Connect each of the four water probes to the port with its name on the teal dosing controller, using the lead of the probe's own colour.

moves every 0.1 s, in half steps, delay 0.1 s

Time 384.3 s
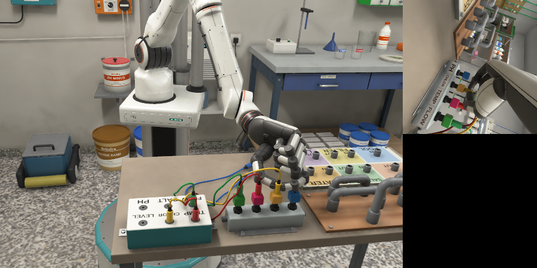C526 R547610412477532408597498475000t523553654i526579657m509564589r485562579l468560572e491504530

hold
hold
R491526509503500510500
R491518509503498514500
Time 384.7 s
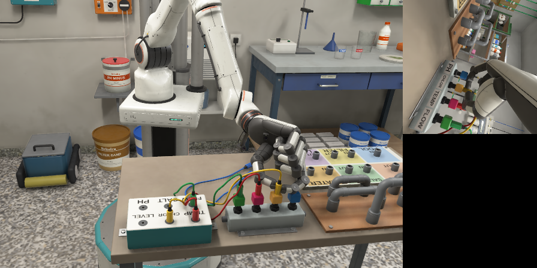C526 R547609411477532408596494474000t527551654i537578658m509564589r485562579l468560572e491504530

R493510510
R493502510501498514500
R493494510501498514500
R495490510501498514500
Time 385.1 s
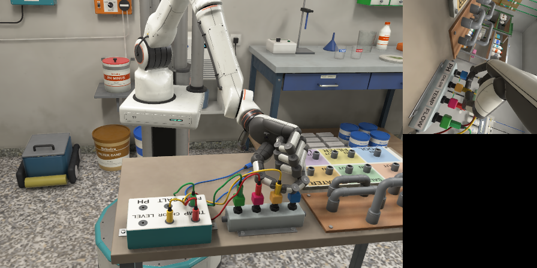C526 R547608411476532408596496474000t528552655i537578659m509564589r485562579l468560572e491504531

R495490510
hold
hold
hold
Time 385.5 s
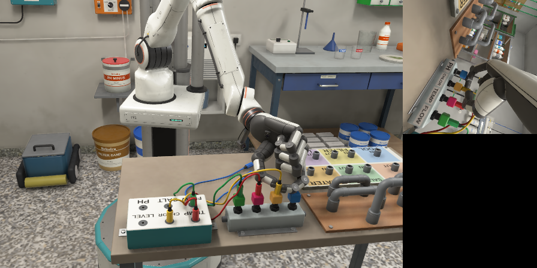C526 R547608411475531408596499474000t528553654i539579660m509564589r485562579l468560572e491503532

R496496508t499508496i492491494
R496498508t500499500i499499500
Ri502501500
Rt501497500
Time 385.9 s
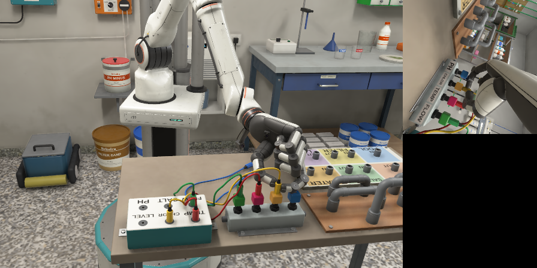C526 R546607412475531408597501474000t528552655i538581661m509564589r485562579l468560572e491503532

R498500502t500497500i502501499
R498502502t500497500i501502499m500500501r500500501l500500501
Rt498495500i494508498m500499507r500500504l500500504
Rt498497500i488508497m500497510r501497508l501498505
